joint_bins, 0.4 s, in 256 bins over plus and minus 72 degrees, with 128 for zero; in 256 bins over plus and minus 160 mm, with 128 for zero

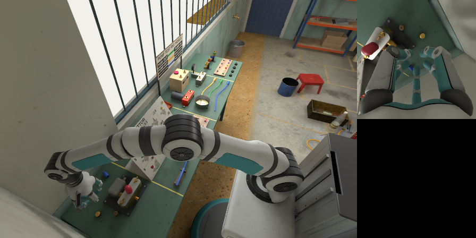R joints -24 55 61 0 65 32, 693 284 170, -1 0 -100, 99 -13 -1, 34, tips 0 -25 147, 23 -8 147, 15 20 147, -14 20 147, -23 -8 147. Torso joints 774. Base. Camera 234 391 935, 29 -62 -73, -91 -41 -1

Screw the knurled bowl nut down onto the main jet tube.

126 145 109 127 129 102 55 128 128 128 128 128 128 128 128 128 128 128 128 128 128 128 128 128 128 128
